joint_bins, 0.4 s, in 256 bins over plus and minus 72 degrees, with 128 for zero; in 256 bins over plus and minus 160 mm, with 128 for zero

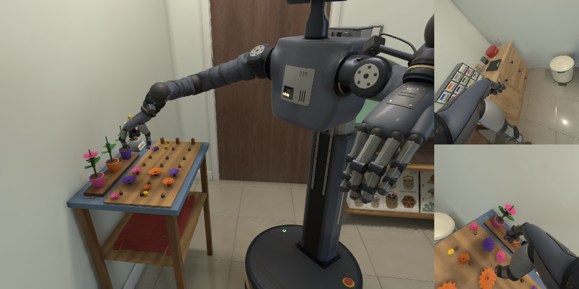R joints 55 55 -56 106 37 -87 71, 579 -328 157, 1 -1 -100, 87 -49 2, 59, tips 15 10 124, 24 84 125, 6 84 125, -10 40 66, -21 39 59. L joints 18 74 23 117 78 -100 21, 423 440 360, 0 0 -100, -100 0 0, 96, tips 15 12 123, 21 -106 124, 4 -106 125, -13 -107 122, -28 -104 102. Torso joints 673. Base. Camera 803 624 588, -46 -78 -43, -85 53 -5

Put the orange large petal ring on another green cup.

114 140 122 141 120 138 142 156 128 128 128 128 128 128 128 128 128 128 128 128 128 128 128 128 128 128 128 128 128 128 255 128 128 128 128 128 128 128 128 128 128 128 128 128 128 128 128 128 128 128
